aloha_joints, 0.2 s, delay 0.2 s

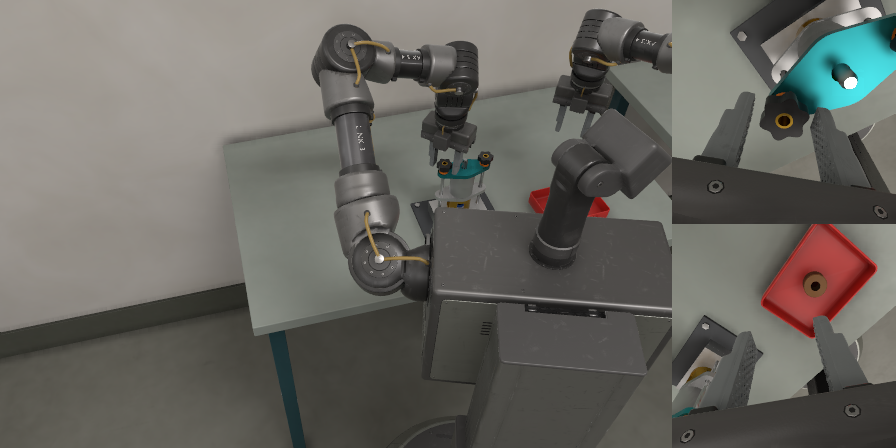R joints 126 7 -129 77 -65 41 -5, 600 -143 232, 0 0 -100, -30 -95 0, 46. L joints 122 19 -112 108 -70 25 152, 494 143 195, 0 0 -100, -43 -90 0, 46. Torso joints 683. Base. Camera -578 223 1172, 66 11 -74, 12 -99 -4
[2.122, 0.333, -1.955, 1.878, -1.230, 0.435, 2.648, 0.41, 2.190, 0.123, -2.251, 1.349, -1.132, 0.723, -0.088, 0.41, 0.683, 0.000, 0.000, 0.000]

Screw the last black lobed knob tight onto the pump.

[2.118, 0.333, -1.951, 1.875, -1.235, 0.434, 2.710, 0.20, 2.190, 0.122, -2.251, 1.348, -1.132, 0.723, -0.088, 0.41, 0.683, 0.000, 0.000, 0.000]
